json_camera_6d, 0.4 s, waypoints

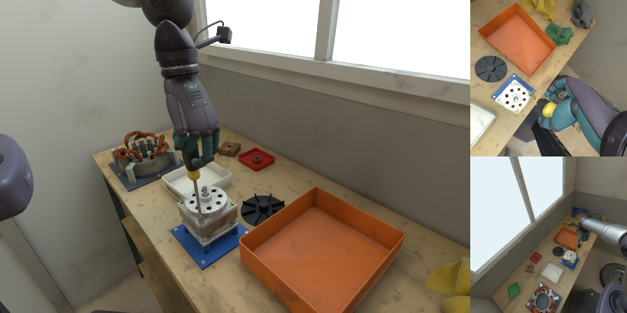R -83 -17 498, -32 61 72, 61 72 -34, 44, tips 15 17 125, 24 76 125, 7 76 125, -10 40 66, -21 39 60. Base. Camera 1360, -5 -86 -51
{"arm": {"position": [-0.083, -0.017, 0.498], "rotation": [0.725, -0.329, 0.605, 0.608, 0.719, -0.338], "gripper": 0.044, "thumb": [0.015, 0.017, 0.125], "index": [0.024, 0.076, 0.125], "middle": [0.007, 0.076, 0.125], "ring": [-0.010, 0.040, 0.066], "little": [-0.021, 0.039, 0.060]}, "base": [0.000, 0.000, 0.000]}

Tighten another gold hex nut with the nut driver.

{"arm": {"position": [-0.083, -0.019, 0.500], "rotation": [-0.313, -0.419, 0.853, 0.867, 0.240, 0.436], "gripper": 0.043, "thumb": [0.015, 0.018, 0.125], "index": [0.024, 0.075, 0.125], "middle": [0.006, 0.076, 0.125], "ring": [-0.010, 0.041, 0.064], "little": [-0.021, 0.039, 0.059]}, "base": [0.000, -0.001, -0.001]}
